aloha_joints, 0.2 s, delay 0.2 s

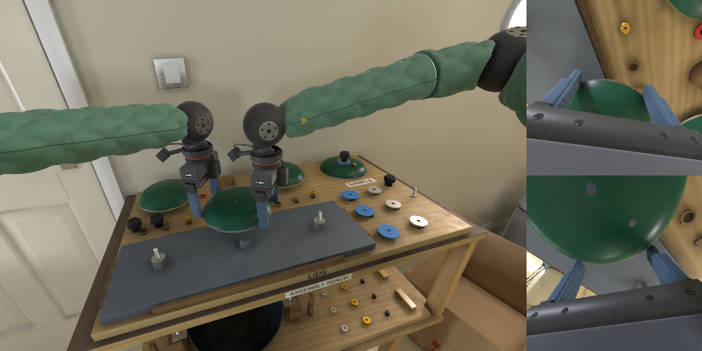R joints 113 25 -104 113 -73 79 26, 640 53 106, 0 -1 -100, 85 -53 0, 91. L joints 114 46 -109 111 103 -83 -59, 727 195 108, 1 1 -100, 86 -51 1, 91. Torso joints 473. Base. Camera 182 187 455, 85 -23 -47, -28 -96 -4
[1.991, 0.803, -1.899, 1.940, 1.803, -1.453, -1.030, 0.83, 1.972, 0.430, -1.817, 1.976, -1.272, 1.374, 0.460, 0.83, 0.473, 0.000, 0.000, 0.000]

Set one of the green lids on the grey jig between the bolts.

[1.988, 0.837, -1.896, 2.071, 1.799, -1.433, -1.096, 0.82, 1.995, 0.420, -1.824, 2.122, -1.284, 1.307, 0.745, 0.82, 0.473, 0.000, 0.000, 0.000]
